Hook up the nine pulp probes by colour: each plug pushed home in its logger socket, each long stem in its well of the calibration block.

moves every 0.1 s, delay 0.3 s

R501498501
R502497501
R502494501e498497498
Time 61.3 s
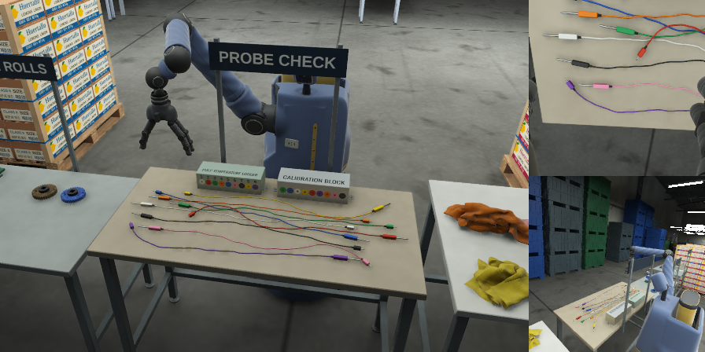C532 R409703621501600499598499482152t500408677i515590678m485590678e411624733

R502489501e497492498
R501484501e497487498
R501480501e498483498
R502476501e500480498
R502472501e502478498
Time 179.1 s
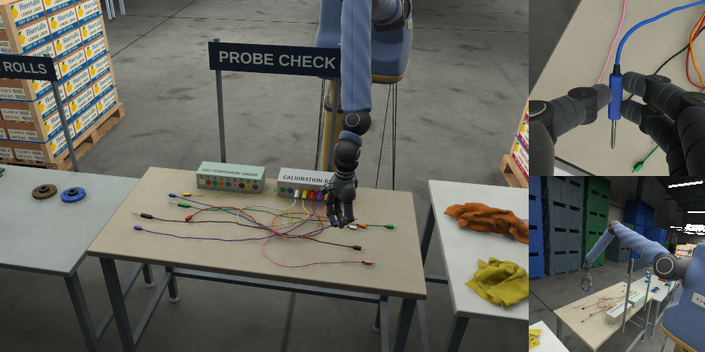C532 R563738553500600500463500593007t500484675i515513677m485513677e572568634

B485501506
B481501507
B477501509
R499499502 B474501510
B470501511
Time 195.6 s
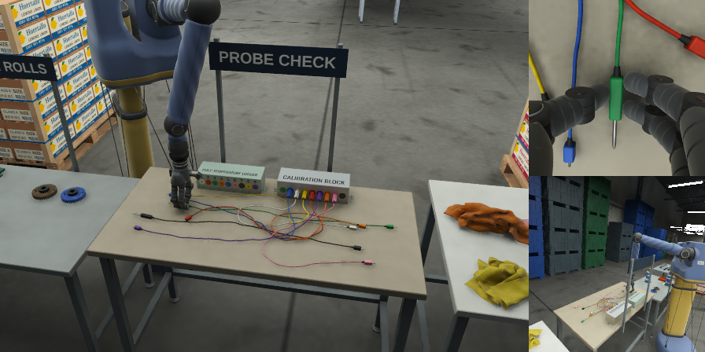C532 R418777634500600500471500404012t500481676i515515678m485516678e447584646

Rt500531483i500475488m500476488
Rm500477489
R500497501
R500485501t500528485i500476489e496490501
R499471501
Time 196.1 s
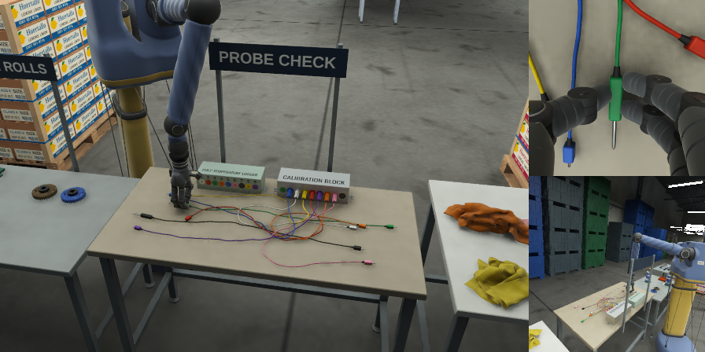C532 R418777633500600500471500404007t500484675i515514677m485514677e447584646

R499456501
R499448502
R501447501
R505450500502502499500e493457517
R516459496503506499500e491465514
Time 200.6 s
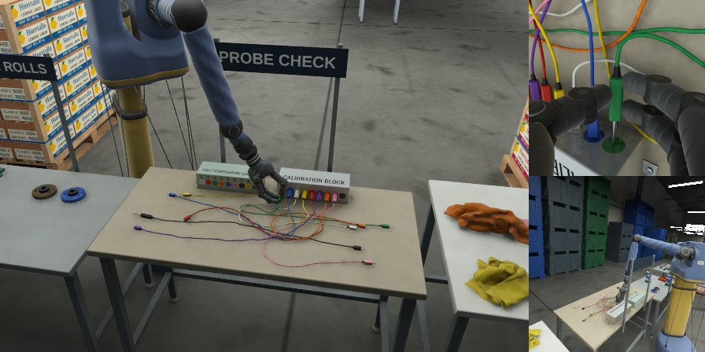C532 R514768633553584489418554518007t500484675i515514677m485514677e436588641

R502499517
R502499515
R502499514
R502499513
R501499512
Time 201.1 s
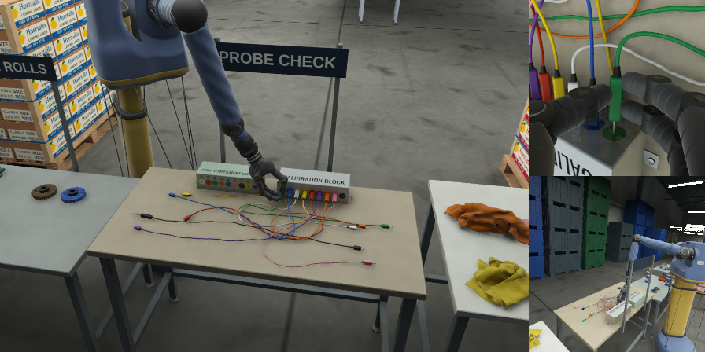C532 R515768638553584488418554518007t500484675i515513677m485514677e436589641

R501499512
R501499511
R501499510
hold
hold
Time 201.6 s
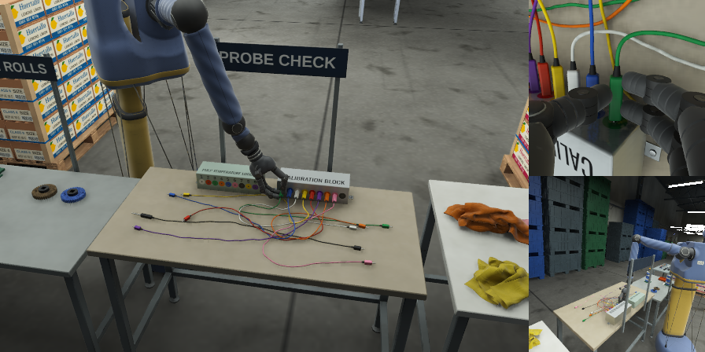C532 R516768642553584488418554518007t500484675i515513677m485514677e436589641

R500499504t500515494i500487495m500488496
R499499501t500501500i500499500m500499500
R499499501t500498500i500501500m500501500
Rt500497500i500503500m500503500
Ri500503499m500503499
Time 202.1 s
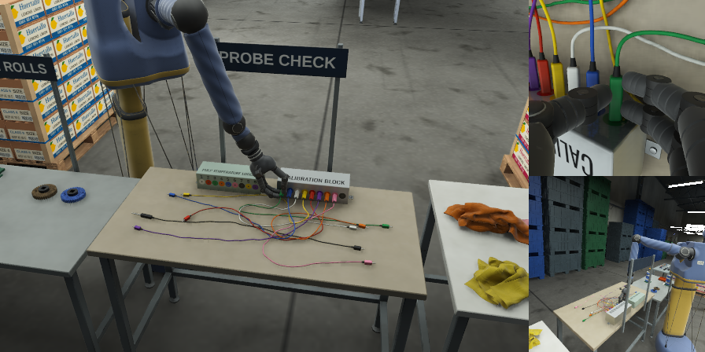C532 R516768642553584488418554518008t500483675i515514678m485515677e436589641

hold
R499499500t500499500i500502500m500502500
R498497500t500499500i500503500m500502500
R494489498t500498501i500503501m500502501
R488480495500499500500t500498501m500502501
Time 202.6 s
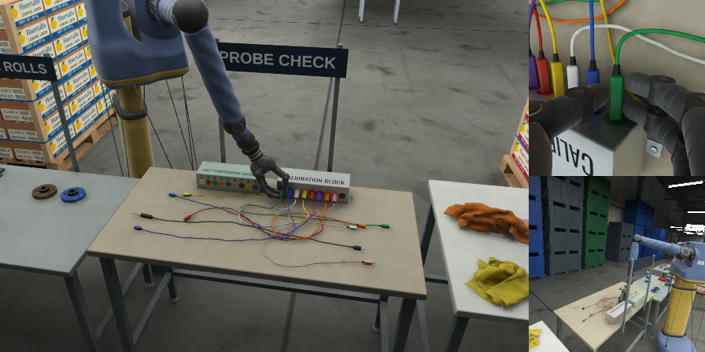C532 R516768642553584489418554518015t500480676i515518677m485518677e437589641

R482475490500496501500t500498501
R477475486500493502500i500501500
R469474481501489504500i500501500m500501500
R463475479501486506500t500499500e488473505
R458481481499484506500e491479505
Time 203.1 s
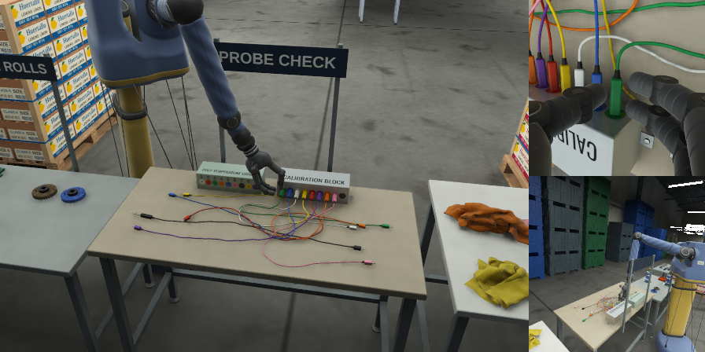C532 R509759638552585491416553514020t500478676i515520678m485521678e432579642

R454489485498484506500e496487504
R451496489498484506500
R449500492497484506500
R448504494496485506500
R448504494496485506500
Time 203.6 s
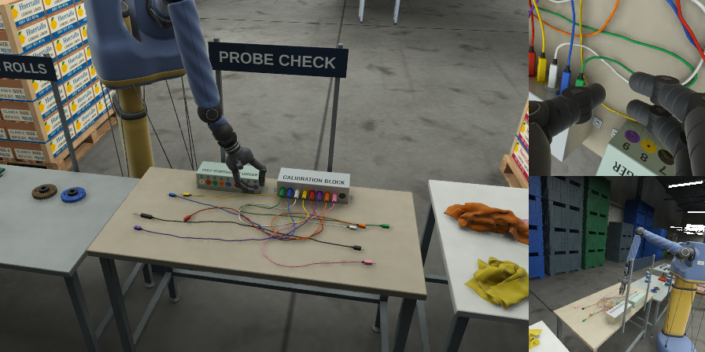C532 R486752629543590503411543488021t500477677i515521678m485521678e427566646

R448504494497484506500
R448504494497484506500
R448504494496485505500e506509498
R448503494496485505500
R448503494496484506500
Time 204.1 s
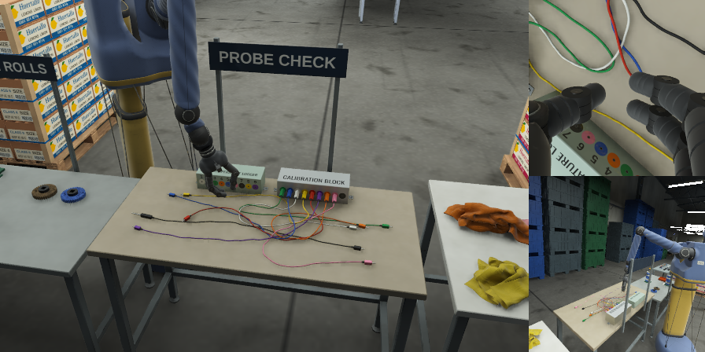C532 R457755625532594507415532459021t500477677i515521678m485521678e431565647

R448504495496484506500
R449504495496485506500
R449504495496485506500
R448504495496485506500
R448504495496485506500e508520496
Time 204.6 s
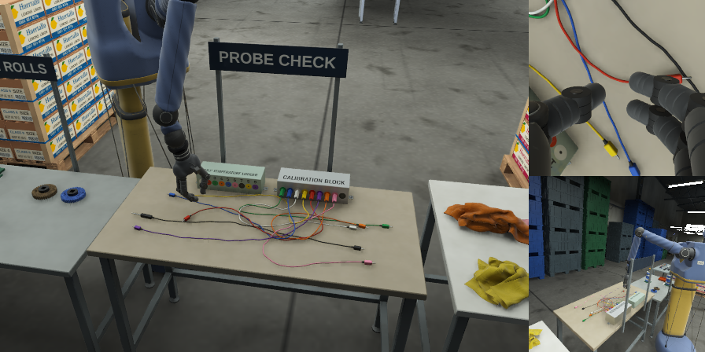C532 R429757622520598508428520434021t500477677i515521678m485521678e436569647

R449504494496484506500e506522495
R449504494496484506500
R449504495496485506500
R450504495496485506500
R459503496497488505500
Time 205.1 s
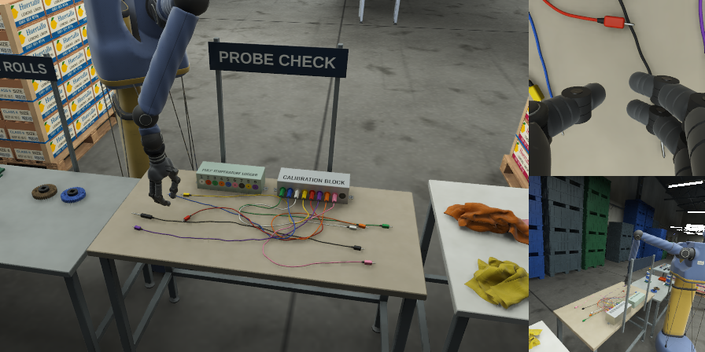C532 R400761618508600505449508414021t500477677i515521678m485521678e440579645

R469501497497491504500
R483500500498495502500
hold
R499498501
hold
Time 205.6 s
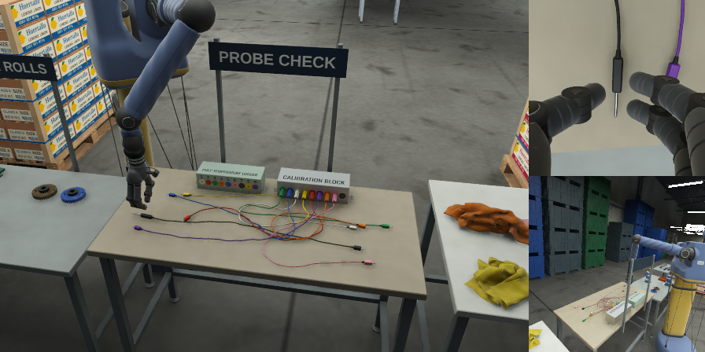C532 R381763616501600500467500406021t500477677i515521678m485521678e443590643

R501501501
R505511499500499500500e505516499
R509521498e512528500
R508524499e512532500
R504520500t500504500i500496500m500496500e509527500
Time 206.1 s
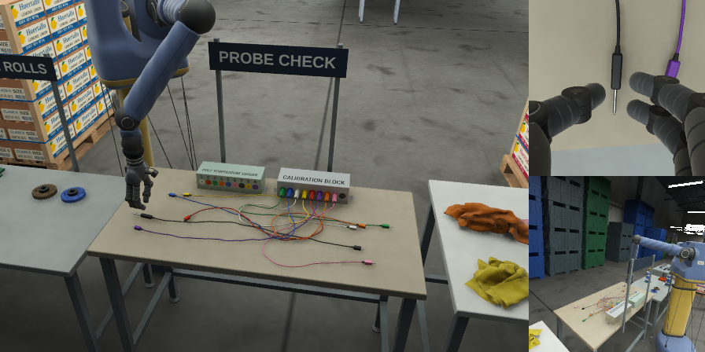C532 R381765616500600500468500405021t500477677i515521678m485521678e444592643

R502517500499499500500t500505500i500495500e504524499
R500514501i500495500m500495500e505522500
R500508502t500505500i500495500m500495500
Rt500505500i500495500m500495500
Rt500499500i500499500m500499500
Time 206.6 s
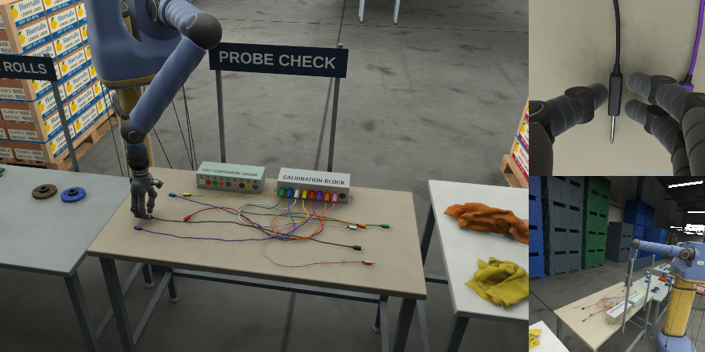C532 R384776615500600500469500405014t500481677i515517678m485518678e448605643

Rt500511495i500491496m500492496
Rt500523488i500482491m500482492
Rt500532482i500475487m500476488
Ri500476488
Rt500530484
hold
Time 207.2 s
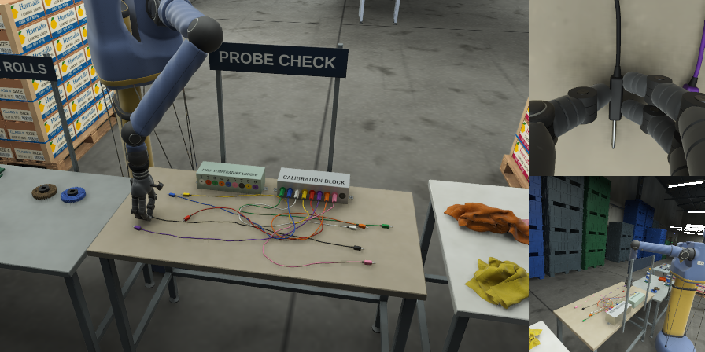C532 R383777615500600500469500405008t500484676i515514678m485515677e448606643

hold
R501489500500501500500
R503478499500502500500
R511470497500505500500
R521468494500508500500
R528466490500511500500
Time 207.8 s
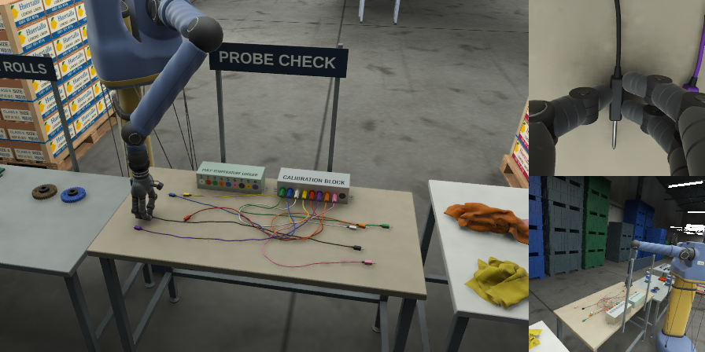C532 R384774615500600500468500405007t500485675i515514677m485515677e449602644

R530466489501512500500
R531465489500513500500
R531465489500513500500e498462510
R530465488500512500500
R529467489500512500500
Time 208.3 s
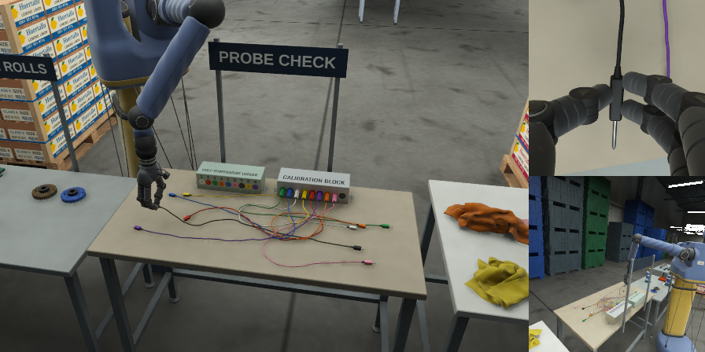C532 R397757610500600500451500413007t500485675i515514677m485515677e451580650

R523473491500510500500
R517480494500507499500
R509489497
R503496499500501500500
hold
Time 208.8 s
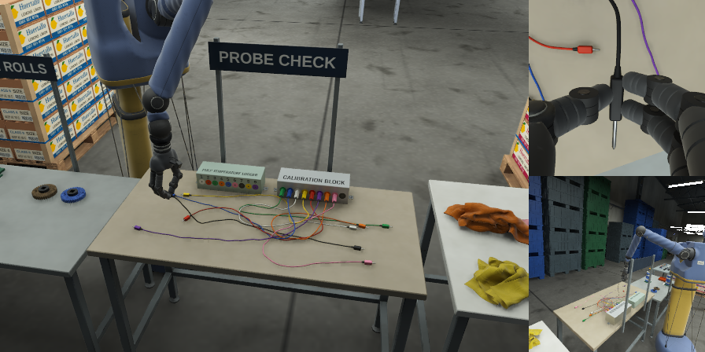C532 R411741604500600500434500425007t500485675i515514677m485515677e451562656

R499498501
R499498502
hold
hold
R500498502
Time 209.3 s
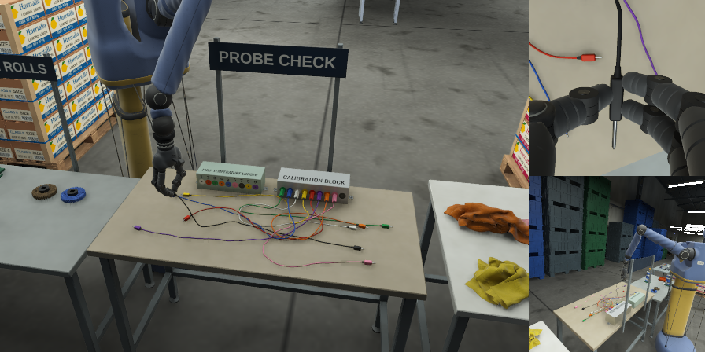C532 R413739603500600500432500426007t500485675i515514677m485515677e451561656

hold
hold
R499499501
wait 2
B503500499
B507499498
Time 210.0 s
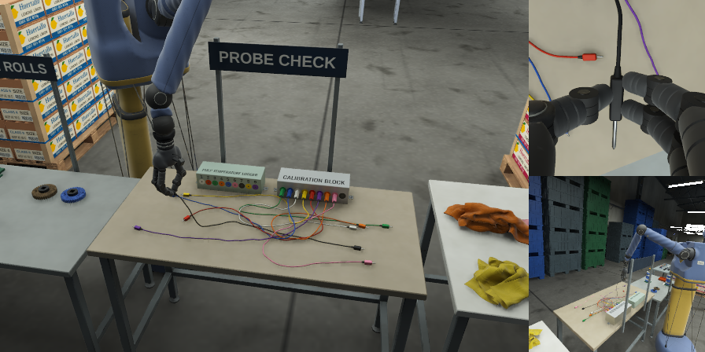C532 R413739603500600500432500426007t500485675i515514677m485515677e451561656

B510498496
B513498495
B516498494
B520497493
B523496492
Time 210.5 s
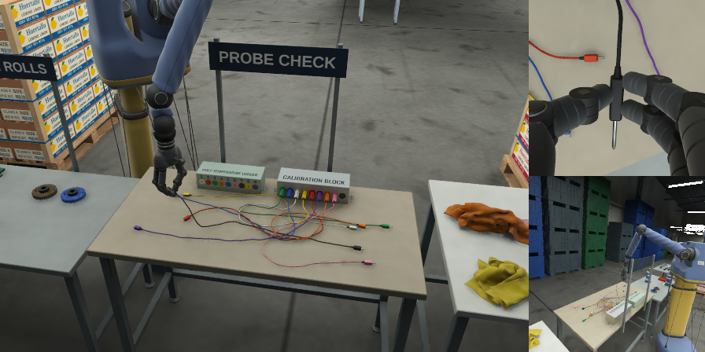C532 R415739604500600500432500427007t500485675i515514677m485515677e453561656

B526496491
B529496489
B532495488
B535495488
B538495487
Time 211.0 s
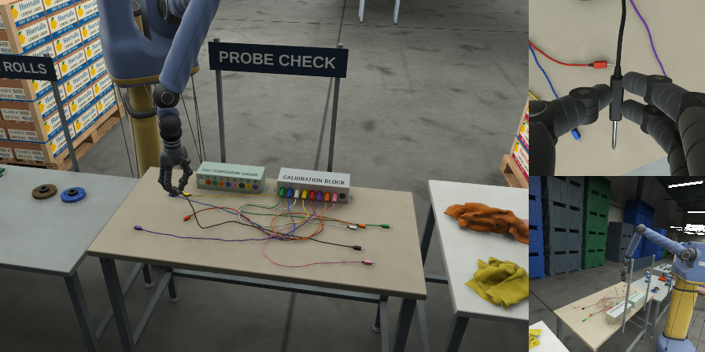C532 R420739605500600500429500429007t500485675i515514677m485515677e461561657

B541494485
B544493484
B547492483
B549492482
B551492482
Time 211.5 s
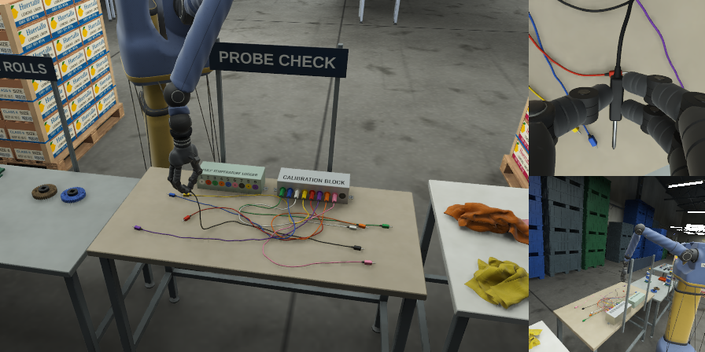C532 R429739608500600500426500433007t500485675i515514677m485515677e473561657

B553492481
B555491480
B557491479
B559491479
B561490478
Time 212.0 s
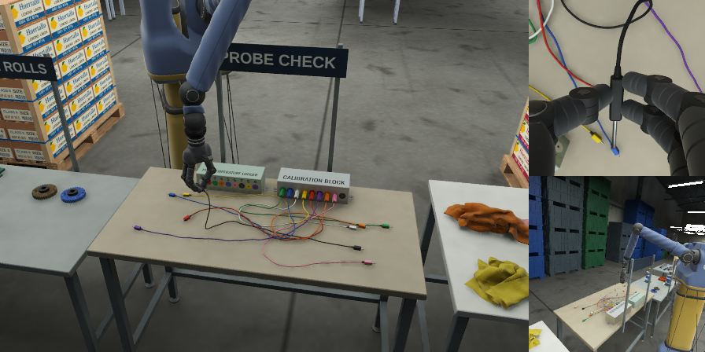C532 R442739610500600500421500439007t500485675i515514677m485515677e488561656

B563490478
B564490477
Rt500529485m500476489 B565490477
B567489476
B567489475
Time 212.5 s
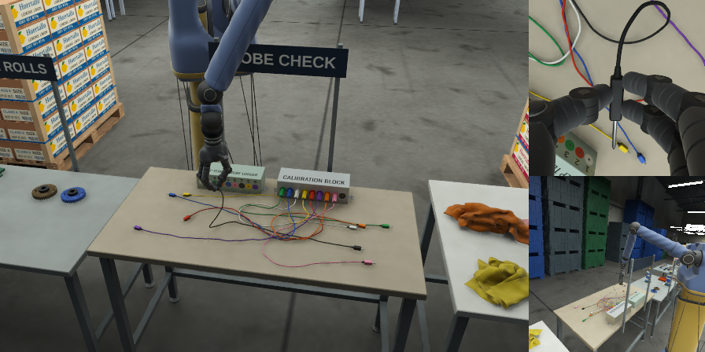C532 R457739611500600500416500446007t500485675i515514677m485515677e507561653

B568489475
B569489476
B570488475
B569488475
B569489475
